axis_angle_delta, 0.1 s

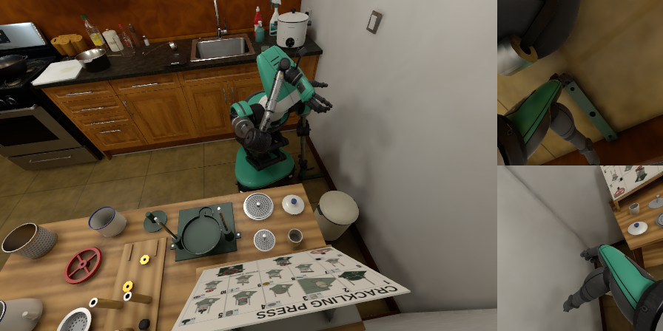R 451 73 1102, 37 86 -37, 84 -47 -27, 96, tips 15 -12 123, 21 106 124, 4 106 125, -13 107 122, -28 104 102. L 218 384 70, 23 74 -63, 16 61 78, 96, tips 15 36 106, 21 -132 106, 4 -133 106, -12 -130 104, -31 -125 83. Base. Camera 979 -537 1566, -58 24 -78, 45 89 -5

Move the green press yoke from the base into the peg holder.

right position: 0.0 0.0 0.0
left position: 0.3 0.8 0.1; rotation: 0.67 0.32 -0.66 1.5; thumb: 0.0 0.0 0.0; index: 0.0 0.2 0.2; middle: 0.1 0.5 0.3; ring: 0.0 0.0 0.0; little: 0.0 0.0 0.0
base: 0.0 0.0 0.0
